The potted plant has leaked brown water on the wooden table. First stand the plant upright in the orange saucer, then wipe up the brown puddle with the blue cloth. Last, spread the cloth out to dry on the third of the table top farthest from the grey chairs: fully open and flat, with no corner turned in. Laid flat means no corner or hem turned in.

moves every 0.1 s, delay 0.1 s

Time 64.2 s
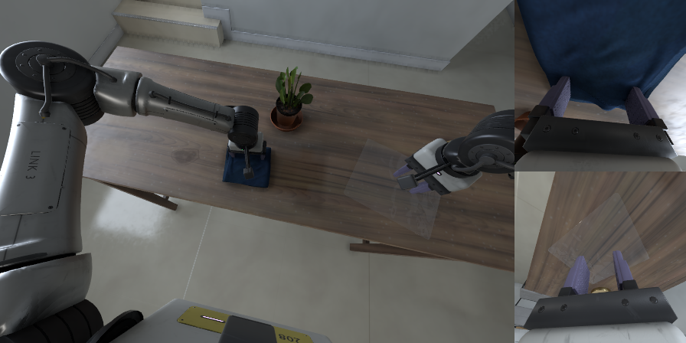C568 R595606286500600500445500584040e642546221 L493640322502599510400501510088e420558310

L490505499e492498498
Le496501499
hold
hold
L497504498
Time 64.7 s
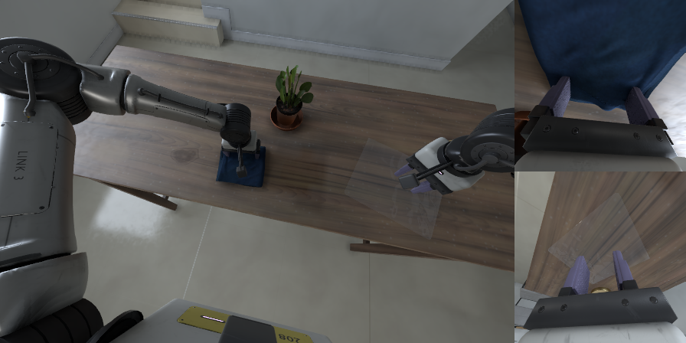C568 R595605286500600500445500584040e642546221 L490639322502600509400501509088e416556309

L497499498499501500500
L497493498498501500497
L498484497497503500500
L498476497497507501490
L499472496498515501487
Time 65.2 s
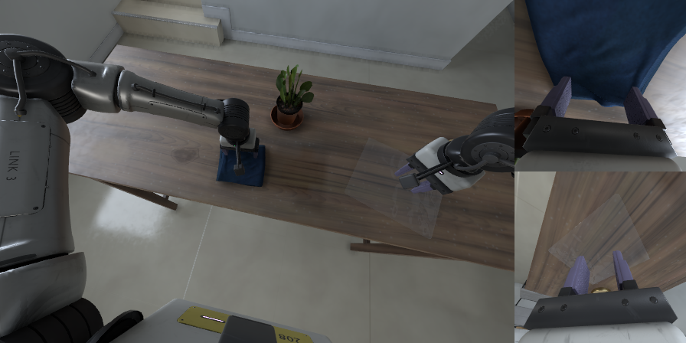C569 R594605286500600500445500584040e642546221 L489634321501600506401501513081e415555309

L500472495498522501479
L499473494498526501500e496484496
L499474494498527501479
L499474494498526501500
L500477495498523501491
